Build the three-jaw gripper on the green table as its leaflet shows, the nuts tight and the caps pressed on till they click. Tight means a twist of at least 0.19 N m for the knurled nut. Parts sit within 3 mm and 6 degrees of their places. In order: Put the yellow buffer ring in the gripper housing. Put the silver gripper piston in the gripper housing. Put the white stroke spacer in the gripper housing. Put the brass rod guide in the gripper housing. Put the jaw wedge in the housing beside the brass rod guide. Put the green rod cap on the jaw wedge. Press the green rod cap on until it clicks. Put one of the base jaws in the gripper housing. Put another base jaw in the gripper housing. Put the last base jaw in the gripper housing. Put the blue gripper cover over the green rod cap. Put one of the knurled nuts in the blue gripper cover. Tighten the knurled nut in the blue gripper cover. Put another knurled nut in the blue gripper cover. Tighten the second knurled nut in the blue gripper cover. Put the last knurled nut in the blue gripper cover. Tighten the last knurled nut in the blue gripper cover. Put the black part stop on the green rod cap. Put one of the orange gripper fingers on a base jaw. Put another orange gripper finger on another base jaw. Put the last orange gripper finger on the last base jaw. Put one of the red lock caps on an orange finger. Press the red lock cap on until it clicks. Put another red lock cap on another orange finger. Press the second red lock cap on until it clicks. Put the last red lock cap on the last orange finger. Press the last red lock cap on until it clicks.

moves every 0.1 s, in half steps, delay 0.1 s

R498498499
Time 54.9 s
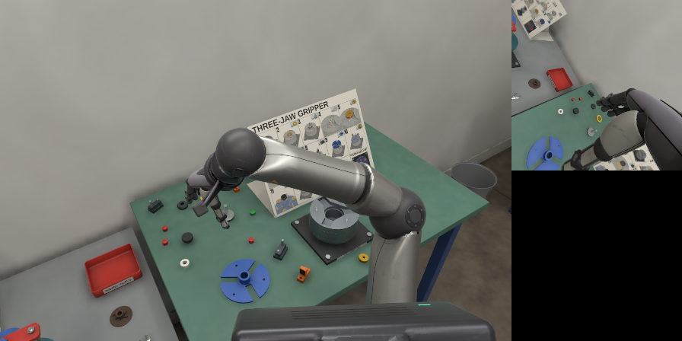C540 R473626364500600500429500570081t513490603i518589604m503590605r489590602e555620352

Rm500499500
Ri498500500m500484499r500491501
Ri496500500m500463488r500464495
R498500496i496500500m501453468r502446473
Ri497500500m502464463r502457456
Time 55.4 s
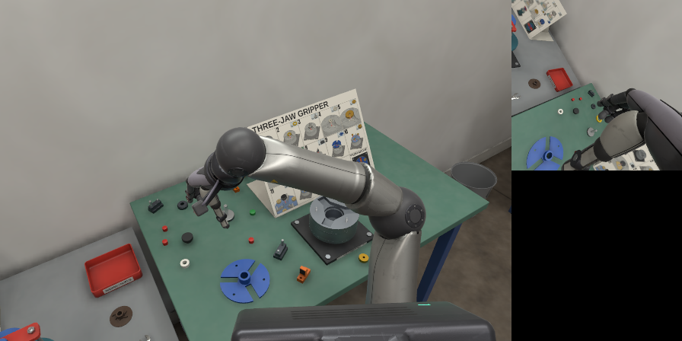C540 R473626364500600500429500570068t513490603i514589604m504553593r489553596e555620352

Rm501484473r502480460
Rm501496488
Rm500499494
Rt500501500m500500496r500500498
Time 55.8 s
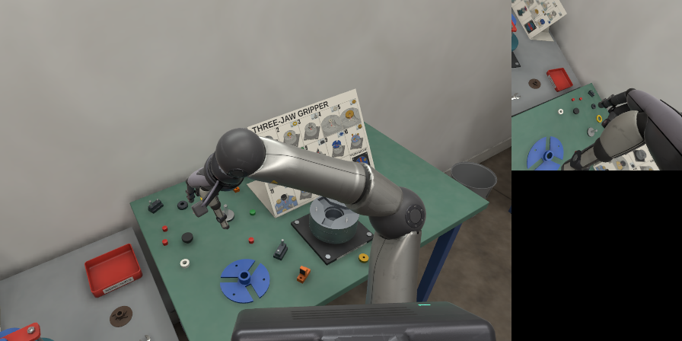C540 R473626364500600500429500570061t513489603i513589604m505537565r491534557e555620352

Rt500509501i500492501
Rt500513501i500489501
Rt500515501i500487501
Rt500513500i500487500
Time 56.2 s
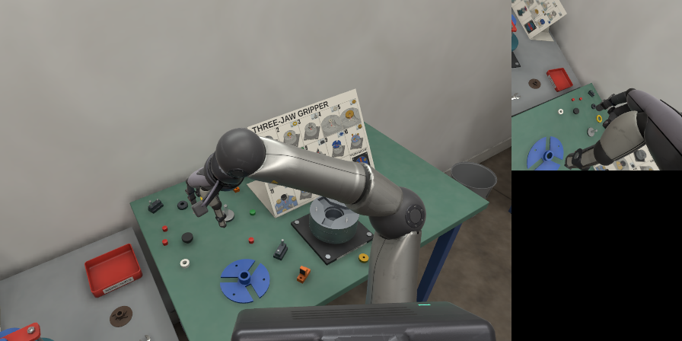C540 R473626364500600500429500570043t513502605i513578605m505537563r491534556e555620352

Rt500512500i500487500
Rt500513500i500488500
Rt500512500i500488500
Ri500495500
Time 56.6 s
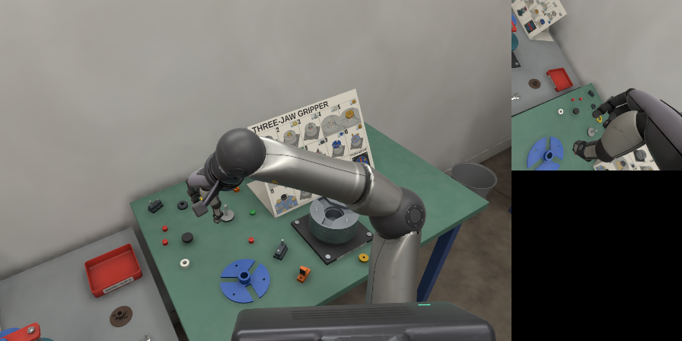C540 R473626364500600500429500570020t513517605i513562605m505537563r491534556e555620352

Rt500502500i500495500
Rt500503500i500496500
Rt500504499i500494499r500500499
Rt501517495i502483495m500500498r500500498
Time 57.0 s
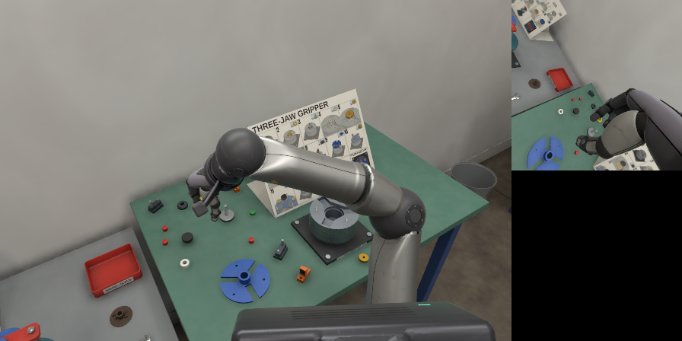C540 R473626364500600500429500570013t513521605i513557605m505537562r491534556e555620352

Rt500505499i500495499m500500499r500500499
Rt501510497i501491497m500500498r500501498
Rt499492503i498509503m500500501r500500501
Rt499492502
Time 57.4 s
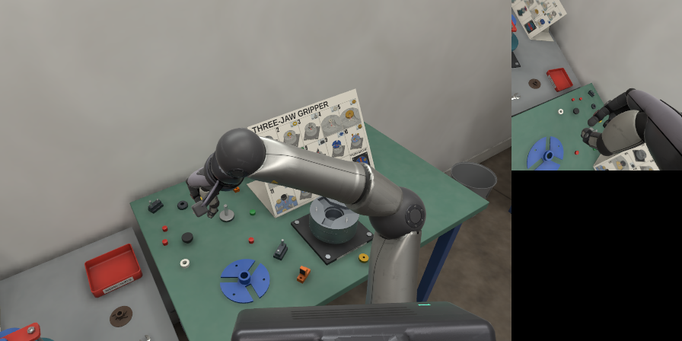C540 R473626364500600500429500570000t513531602i514548603m505537561r491534554e555620352

hold
hold
hold
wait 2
R498498496
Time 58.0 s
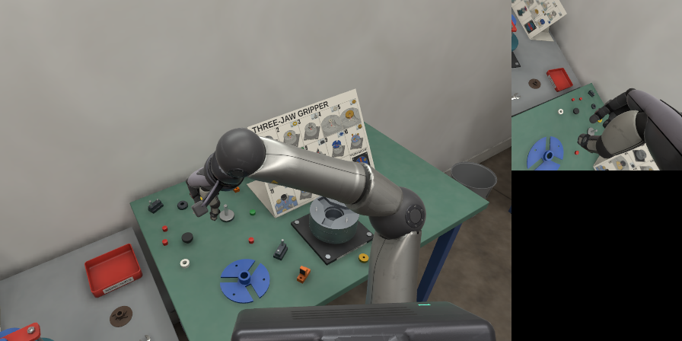C540 R473626364500600500429500570011t512522604i513556606m505537562r491534555e555620352

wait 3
R498498499
R492498506502504504500
R477496525505510509500
R456494552509520521500
R435488581516530531500
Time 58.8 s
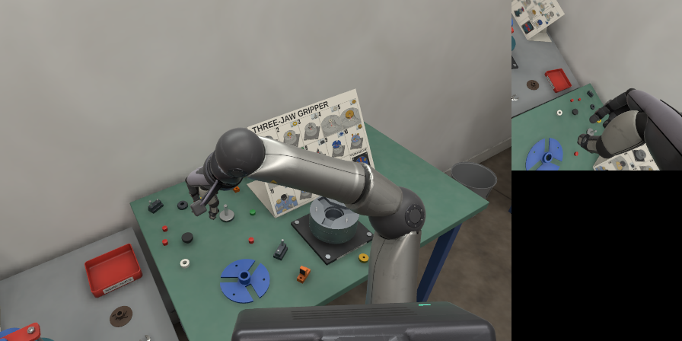C540 R471626366497600501431497573011t512522604i513556606m505537562r491534555e554620352

R418484614524538543500
R406476637532540553500
R400466656541538560500
R398458662551532564500
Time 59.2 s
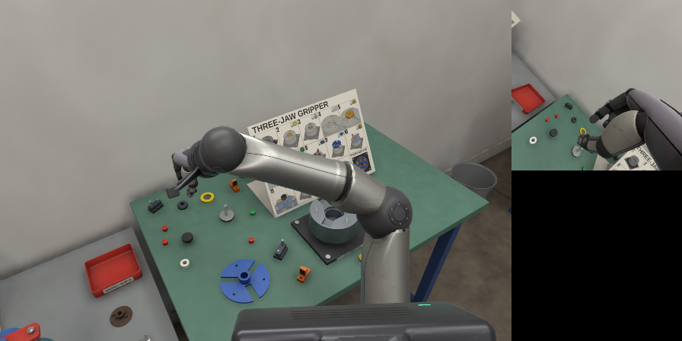C540 R457623386475595516451473583011t512522604i513556606m505537562r491534555e547620353

R399454655559520563500e437512510
R397456635567504557500e433514509
R394464604569486545500e431518507
R390484569566468530500e430524509
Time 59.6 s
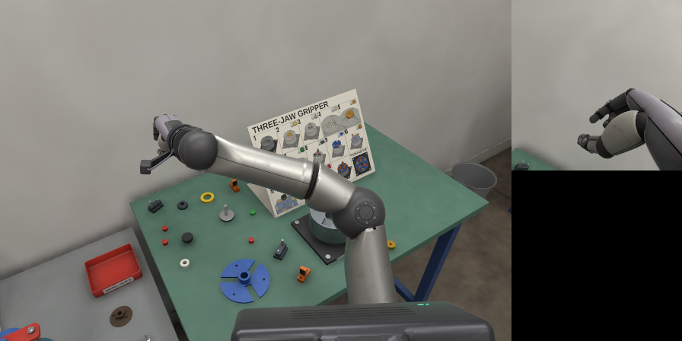C540 R439615412449571548476435572011t512522604i513556606m505537562r491534555e536622355

R388514537561454512500e430528509
R392548511550446493500e431532507
R401582490537444474500e435534506
R416608482526448459500e441534505
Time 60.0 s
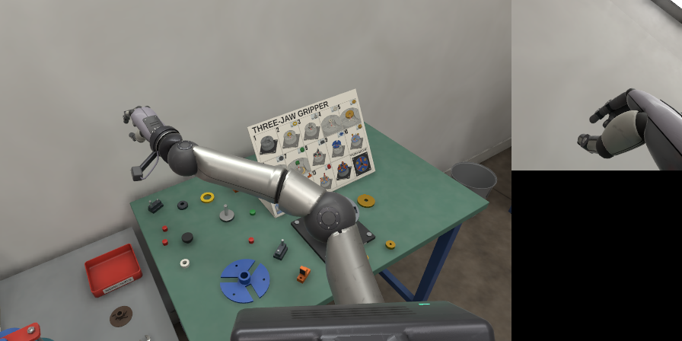C540 R421617419432551553467414540011t512522604i513556606m505537562r491534555e524627356

R439620480514454452500e449534504
R459620484508464450500
R478610489503474453500
R489590491499484460500
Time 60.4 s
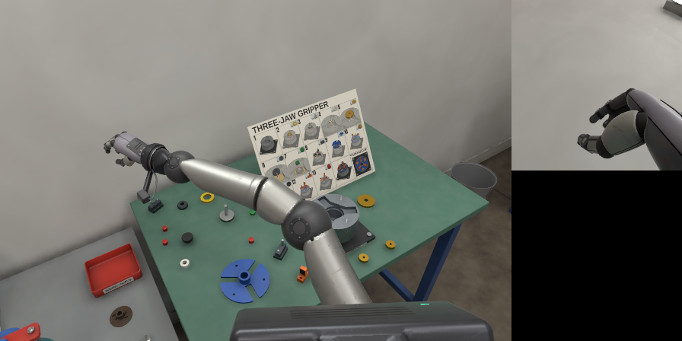C540 R410637416435564541438424520011t512522604i513556606m505537562r491534555e516632356

R497560495500490472500
R500532494
R501512496501498493500
hold
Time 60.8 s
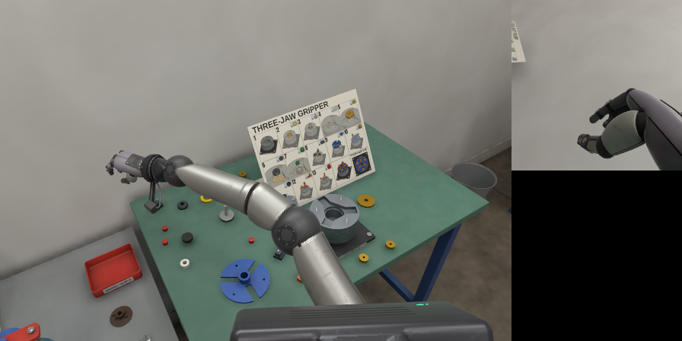C540 R410647416443573537426434516011t512522604i513556606m505537562r491534555e514633356

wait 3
R500496497
R501496496
R501496496
hold
hold
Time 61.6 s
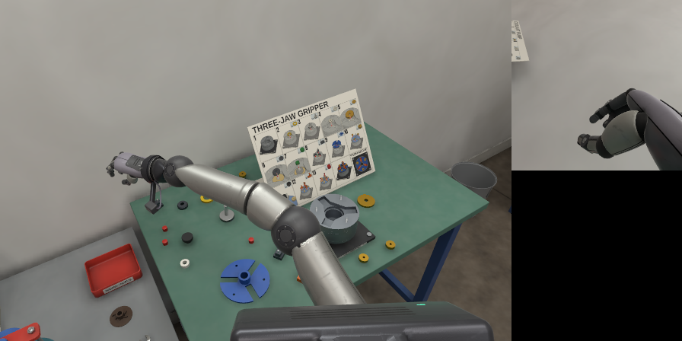C540 R410647416444574537426435516011t512522604i513556606m505537562r491534555e514633355

hold
R502498494498498499500
R504502485493496496500e510498506
R512508471484492494500e520494507
R521516450473486488500e532488509
R534522429461482481500e545482509
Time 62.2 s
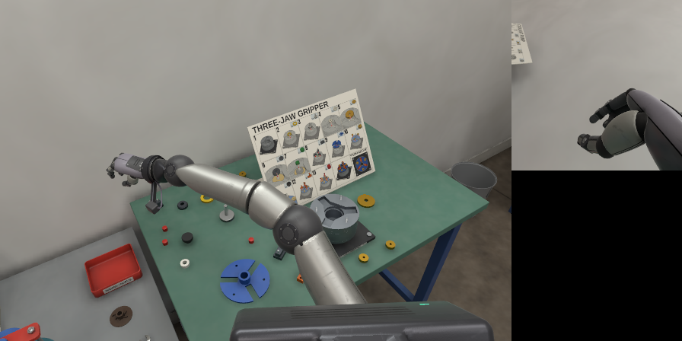C540 R411649413444577532424438517011t512522604i513556606m505537562r491534555e517632356

R550528409452480473500e558478509
R570528395447482463500e570474509
R591528386446488455500e579476509
R609522385450498448500e586478507
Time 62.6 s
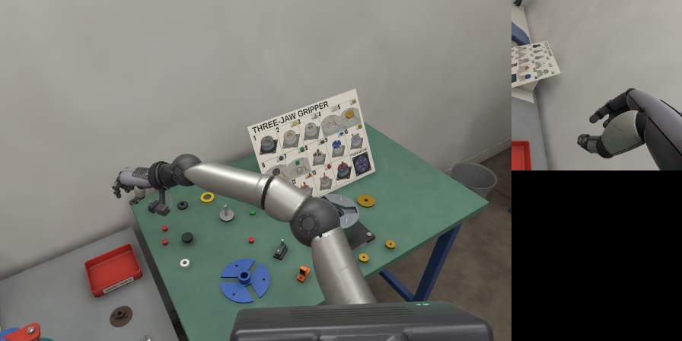C540 R420654398455589504413456523011t512522604i513556606m505537562r491534555e527628358

R624516393459508442500e590484505
R634506409472522443500e592488502
R636496429485534446500e591494501
R633486450499544455500e587498500
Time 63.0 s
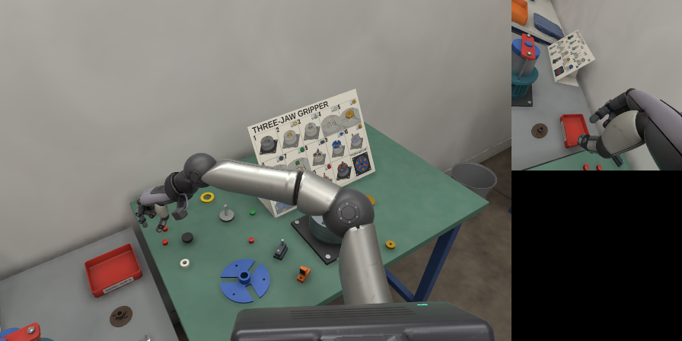C540 R441657380484597484407490534011t512522604i513556606m505537562r491534555e543625358

R624476468511550465500e578502497
R608470484518552476500e569506495
R587468492520550485500e556508495
R568472497518542494500e544508498
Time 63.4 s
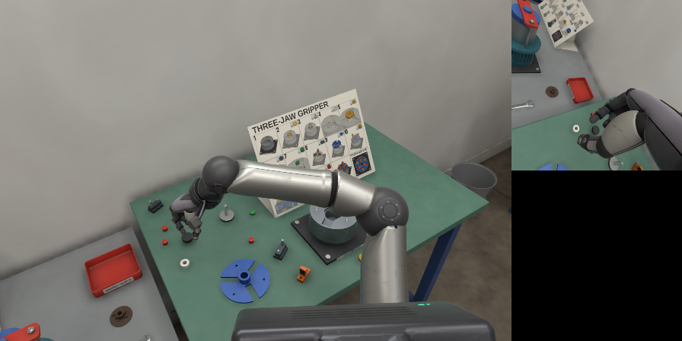C540 R462654376499600492419504559011t512522604i513556606m505537562r491534555e555626358

R547478500514530499500e531506497
R526486501508518499500e517502499
hold
hold
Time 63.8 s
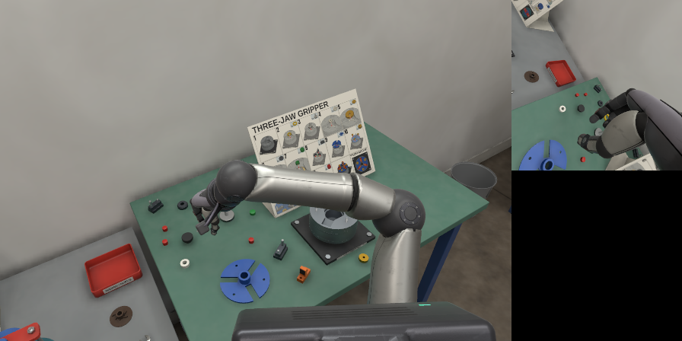C540 R470650376499600499430500572011t512522604i513556606m505537562r491534555e559627358

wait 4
R498500499
hold
hold
hold
R500488497e502490501
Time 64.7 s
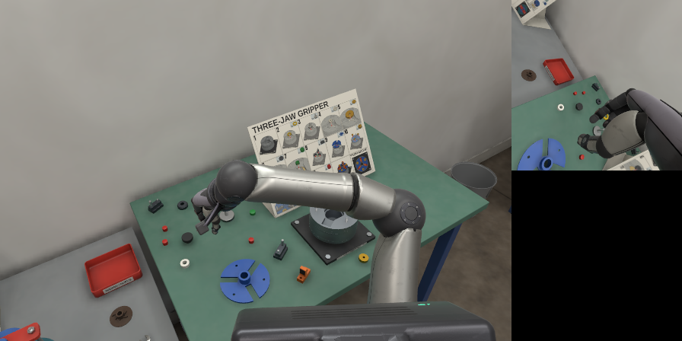C540 R470650376500600499431500572011t512522604i513556606m505537562r491534555e559627358

R500472497e502474501
R500452497e500456500
R497438497e500444497
R497432497e498440496
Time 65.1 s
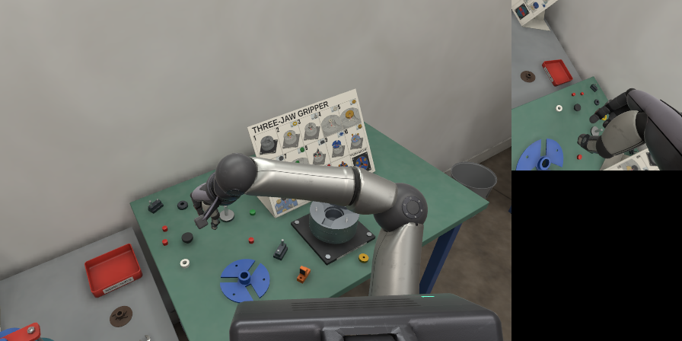C540 R470644376500600499431500572011t512522604i513556606m505537562r491534555e559621358

R498436499e498442499
R498442499e500446500
R500452497e503450503
R500466497e505460504
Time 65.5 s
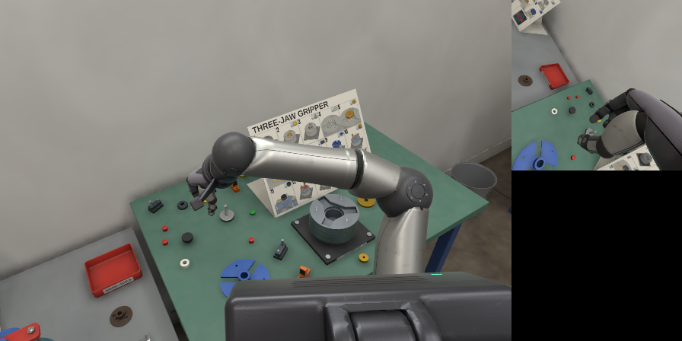C540 R470634376500600499431500572011t512522604i513556606m505537562r491534555e559611357

hold
hold
R498498499
hold
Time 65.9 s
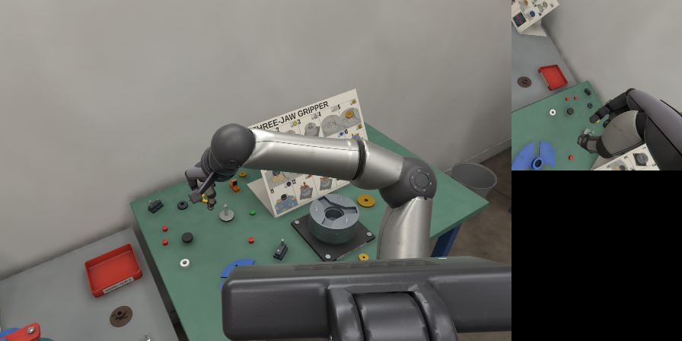C540 R470632377500600499431500572011t512522604i513556606m505537562r491534555e559609358

hold
hold
B503496505
B510487517
B520475533
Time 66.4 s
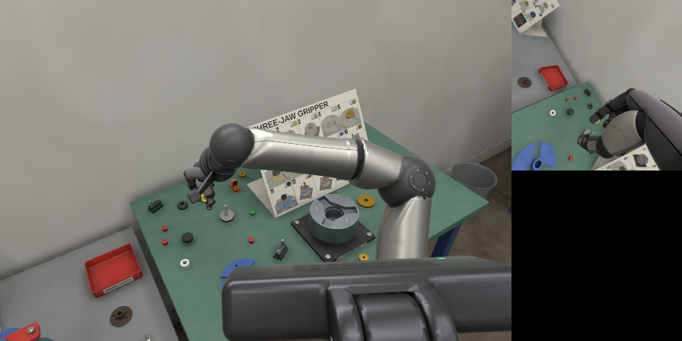C540 R468631376500600500429500570011t512522604i513556606m505537562r491534555e557609361

B529464546
B534458553
B534458555
B531462551
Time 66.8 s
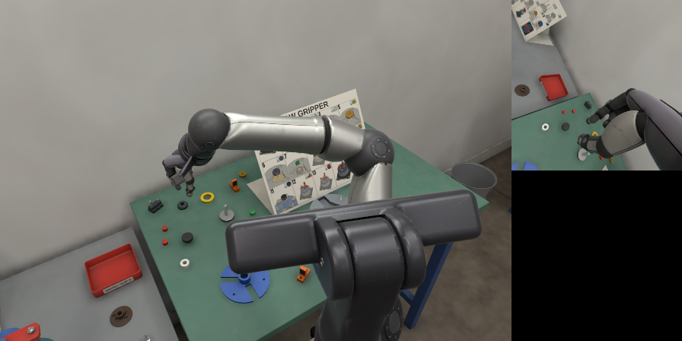C540 R453632390500600499419501559011t512522604i513556606m505537562r491534555e544609386

B525469541
B515481526
B506493510
hold
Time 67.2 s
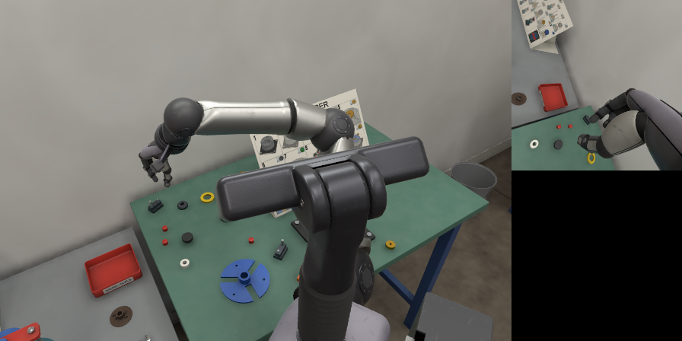C540 R443633395500600499415501552011t512522604i513556606m505537562r491534555e535608398

hold
hold
R498502506500500500500
hold
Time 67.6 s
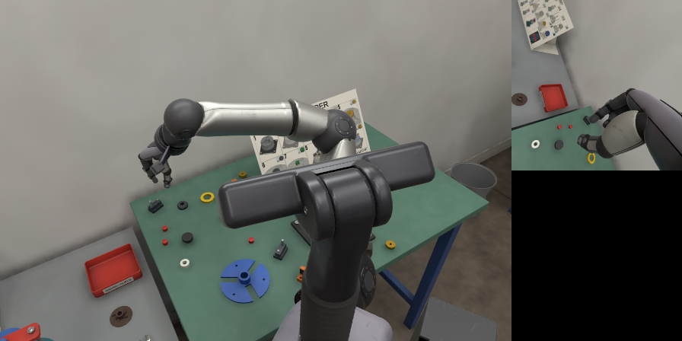C540 R444632394500600499415500552011t512522604i513556606m505537562r491534555e535609398

hold
hold
hold
R501500498
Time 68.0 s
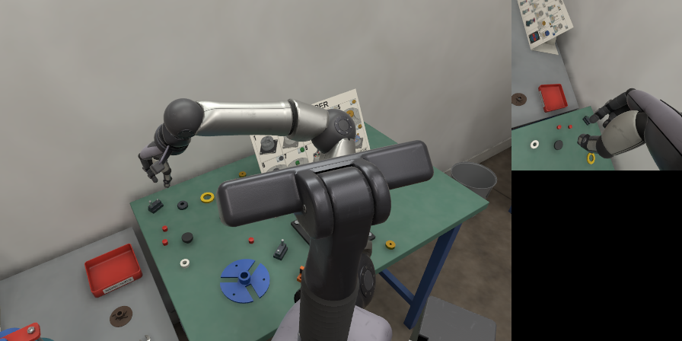C540 R444632393500600500415500552011t512522604i513556606m505537562r491534555e535608398

hold
hold
hold
R500510516500506500500
R502522538500514500500
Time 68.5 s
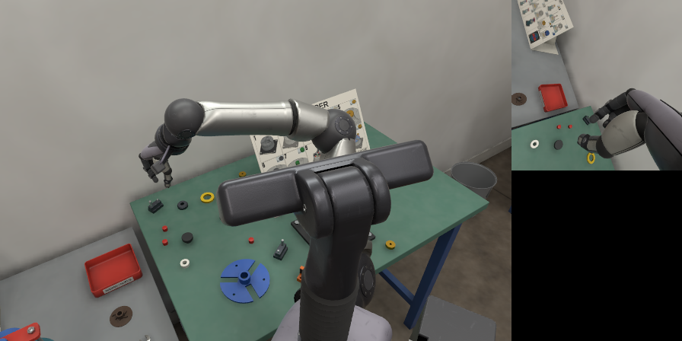C540 R444632394500600500415500552011t512522604i513556606m505537562r491534555e535609398

R504548566500524500500
R506570586500532500500
R507586597500536500500
R506592602503538500500e503536524
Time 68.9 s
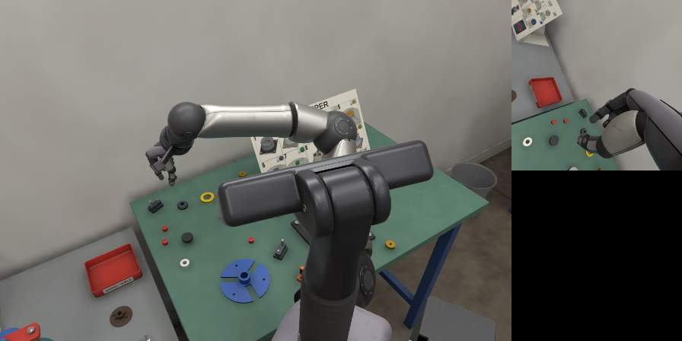C540 R445640405500600499423500564011t512522604i513556606m505537562r491534555e537612401

R506594605503540500500e498538524
R506594605503540500500
R508592606500540500500
R508592606500538500500
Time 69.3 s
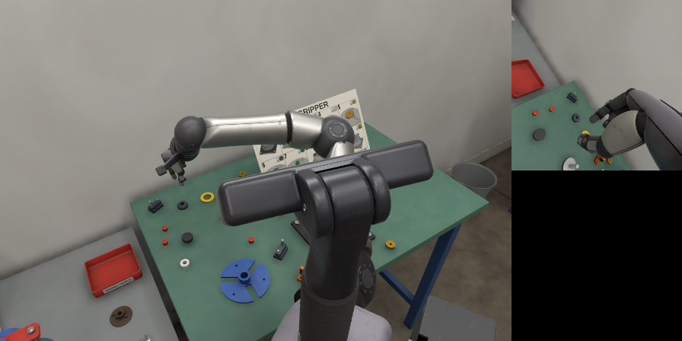C540 R446656422500600500439500579011t512522604i513556606m505537562r491534555e536618404

R509592604500538500500
R509592604503538500500
R508592603503538500500
R508594603503538500500e454536514
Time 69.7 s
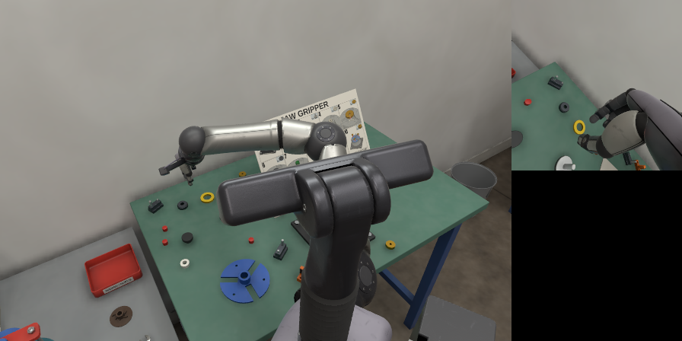C540 R447672440500600499458501591011t512522604i513556606m505537562r491534555e531622407

R508596603502538501500e447542513
R507598600502538501500e441546511
R509600599502536501500e435552508
R507600595501534498500e426560504
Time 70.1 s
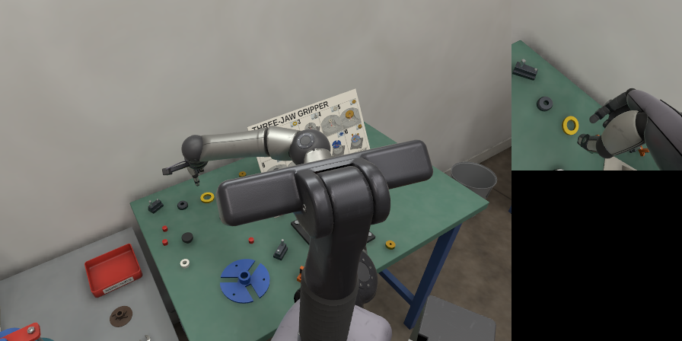C540 R448688458500600500479500598011t512522604i513556606m505537562r491534555e522630408

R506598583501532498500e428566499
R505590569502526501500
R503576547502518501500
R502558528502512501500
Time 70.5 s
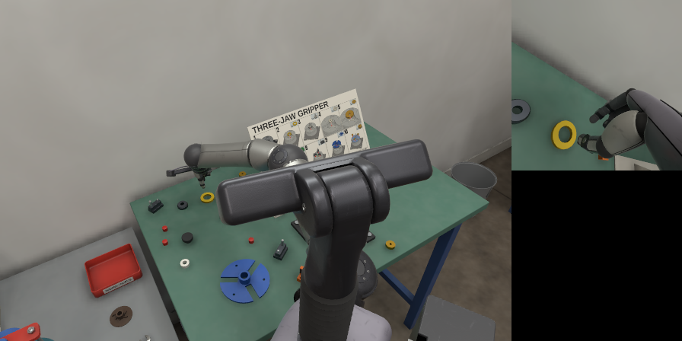C540 R449704472501600499496501600011t512522604i513556606m505537562r491534555e511640408

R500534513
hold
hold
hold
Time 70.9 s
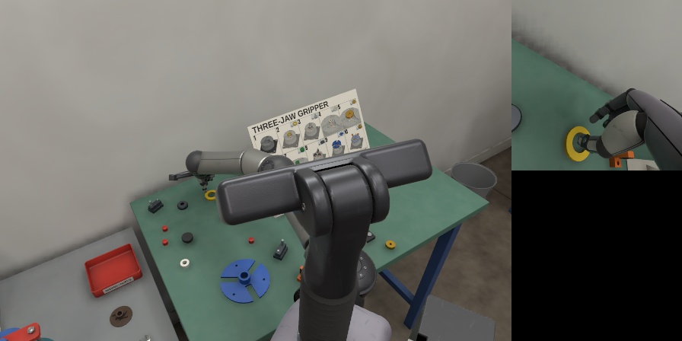C540 R449710475500600500500500600011t512522604i513556606m505537562r491534555e508644407

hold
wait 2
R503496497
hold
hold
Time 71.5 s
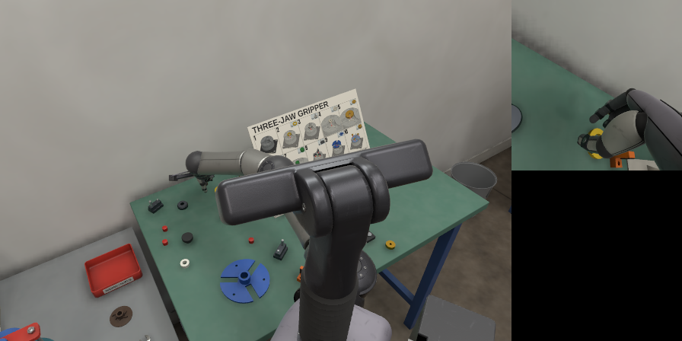C540 R449710475500600500500500600011t512522604i513556606m505537562r491534555e508643408

hold
hold
R507492504500494500500
R515486510500484500500
R527486520500472500500
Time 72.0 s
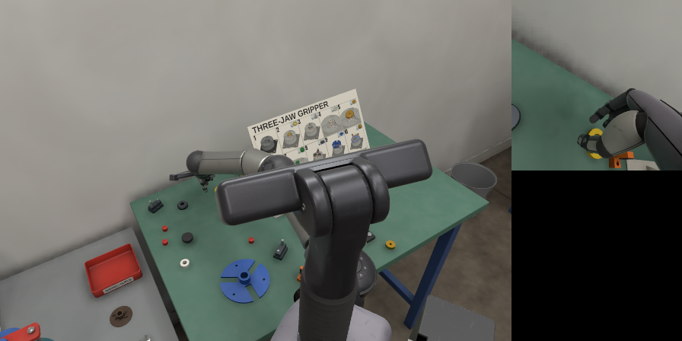C540 R450710475500600500496500600011t512522604i513556606m505537562r491534555e509643408

R537490528502464501500
R541494532502460501500
R541500529502462501500
R532504524500468500500
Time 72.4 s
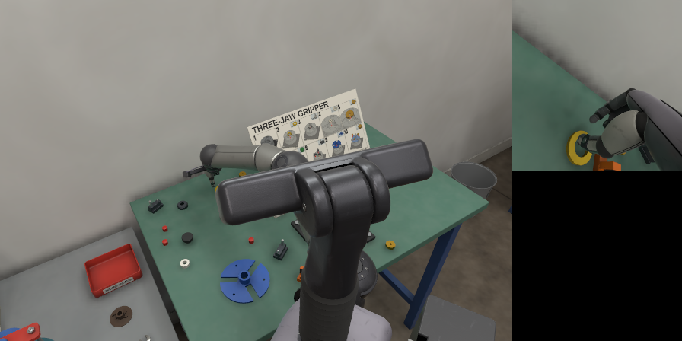C540 R456709481500600500476500597011t512522604i513556606m505537562r491534555e518643411

R523508516500478500500
R512506507500486500500
R506504502
hold
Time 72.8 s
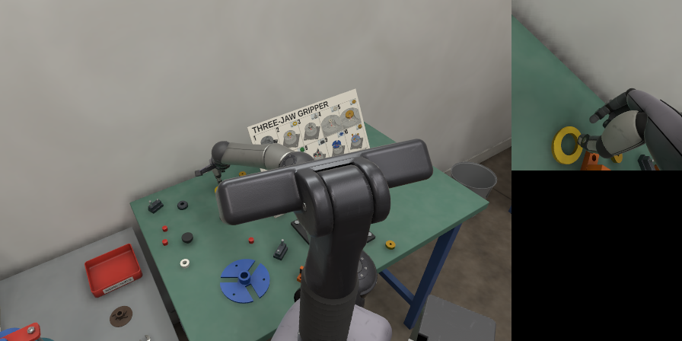C540 R459710483500600500466500594011t512522604i513556606m505537562r491534555e520645412

hold
hold
R501510496
R501522496
R501530496
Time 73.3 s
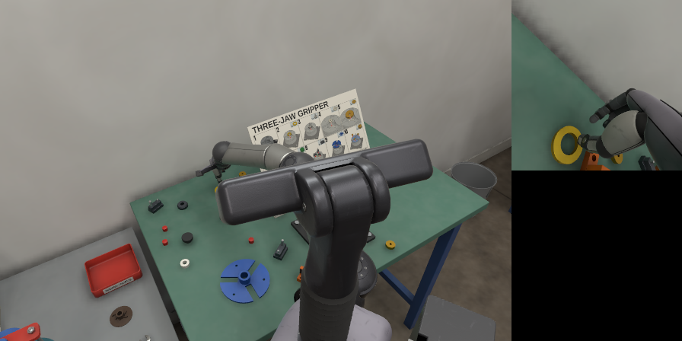C540 R459711483500600500465500594011t512522604i513556606m505537562r491534555e520645412

R501530496
R501526496
R501520498
R501516498
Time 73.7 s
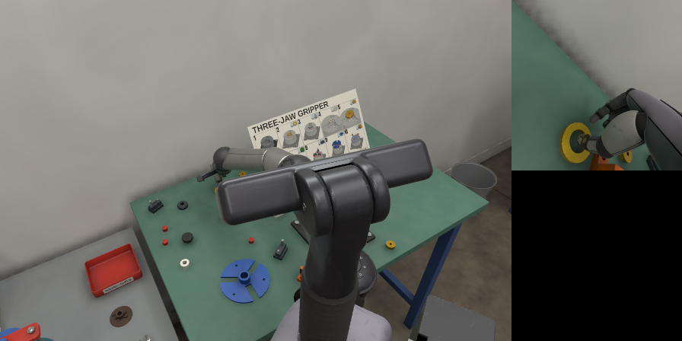C540 R459716483500600500465500594011t512522604i513556606m505537562r491534555e519647412

R500510497
hold
hold
R500500497
